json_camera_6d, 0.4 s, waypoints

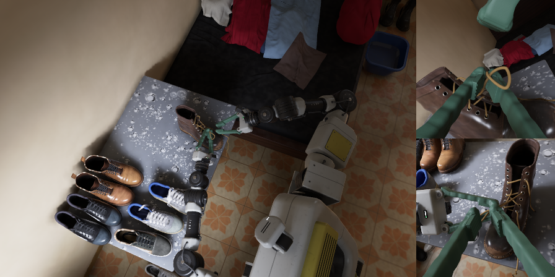R 53 -48 1446, -82 22 52, 2 -91 41, 14. L 1 -34 1510, 17 -92 37, 73 37 58, 2. Camera 1540, -4 -38 -93
{"right": {"position": [0.053, -0.048, 1.446], "rotation": [-0.567, -0.347, -0.747, 0.020, -0.912, 0.409], "gripper": 0.014}, "left": {"position": [0.001, -0.034, 1.510], "rotation": [0.660, -0.170, -0.732, 0.732, 0.365, 0.576], "gripper": 0.002}}

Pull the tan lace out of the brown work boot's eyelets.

{"right": {"position": [0.023, -0.079, 1.449], "rotation": [-0.720, -0.451, -0.527, 0.205, -0.864, 0.460], "gripper": 0.013}, "left": {"position": [0.000, -0.034, 1.510], "rotation": [0.661, -0.167, -0.731, 0.730, 0.368, 0.576], "gripper": 0.000}}
